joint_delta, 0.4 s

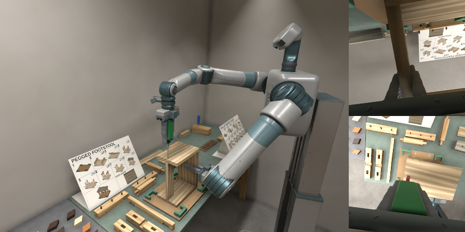R joints 99 -15 -102 62 104 -81 94, 597 216 397, 1 1 -100, -33 -94 -1, 42. L joints 41 26 -115 98 -65 -80 -61, 534 28 149, 94 -35 1, 35 94 0, 18. Torso joints 929. Base. Camera 305 1106 823, 27 -91 -31, -96 -28 1

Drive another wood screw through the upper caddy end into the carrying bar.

R492498493498495505505490 L502501500504503502498482 B500500500
